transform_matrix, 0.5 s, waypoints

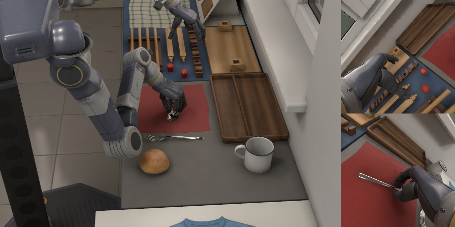R 428 -37 18, 0 0 -100, 92 -40 0, 15, tips 15 32 125, 24 62 126, 6 61 125, -10 40 66, -22 39 59. L 569 206 135, -1 0 -100, -86 52 0, 96, tips 15 12 123, 24 -105 124, 6 -106 125, -10 -40 67, -21 -39 60. Base. Camera -55 -1379 1155, 26 73 -63, 94 -34 0
right matrix: 0.401 0.916 -0.002 0.428 0.916 -0.401 -0.003 -0.037 -0.004 -0.001 -1.000 0.018; gripper: 0.015; thumb: 0.015 0.032 0.125; index: 0.024 0.062 0.126; middle: 0.006 0.061 0.125; ring: -0.010 0.040 0.066; little: -0.022 0.039 0.059
left matrix: -0.518 -0.855 -0.006 0.569 -0.855 0.518 -0.001 0.206 0.004 0.005 -1.000 0.135; gripper: 0.096; thumb: 0.015 0.012 0.123; index: 0.024 -0.105 0.124; middle: 0.006 -0.106 0.125; ring: -0.010 -0.040 0.067; little: -0.021 -0.039 0.060
base: 0.000 0.000 0.000

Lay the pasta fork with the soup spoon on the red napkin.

right matrix: 0.315 0.949 -0.003 0.424 0.949 -0.315 -0.005 -0.044 -0.006 -0.001 -1.000 0.036; gripper: 0.031; thumb: 0.015 0.023 0.125; index: 0.024 0.071 0.126; middle: 0.006 0.070 0.125; little: -0.021 0.039 0.059
left matrix: -0.518 -0.855 -0.006 0.569 -0.855 0.518 0.001 0.206 0.002 0.006 -1.000 0.135; index: 0.024 -0.106 0.124; ring: -0.010 -0.040 0.066; little: -0.021 -0.039 0.059
